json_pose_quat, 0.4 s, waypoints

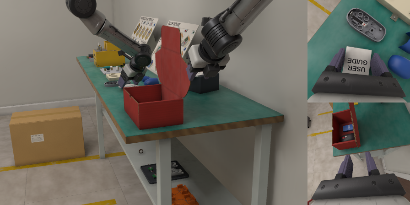R 7 -248 193, 10 76 -64, 99 -13 0, 36. L 27 392 31, -19 61 -77, 95 30 0, 69. Base. Camera -491 -1083 395, 38 88 -28, 91 -40 -3
{"right": {"position": [0.007, -0.248, 0.193], "rotation": [0.280, -0.679, -0.599, -0.318], "gripper": 0.036}, "left": {"position": [0.027, 0.392, 0.031], "rotation": [0.275, -0.556, -0.758, -0.201], "gripper": 0.069}, "base": [0.000, 0.000, 0.000]}

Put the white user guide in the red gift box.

{"right": {"position": [0.007, -0.248, 0.194], "rotation": [0.279, -0.680, -0.598, -0.319]}, "left": {"position": [0.021, 0.360, 0.073], "rotation": [0.252, -0.630, -0.699, -0.227], "gripper": 0.060}}
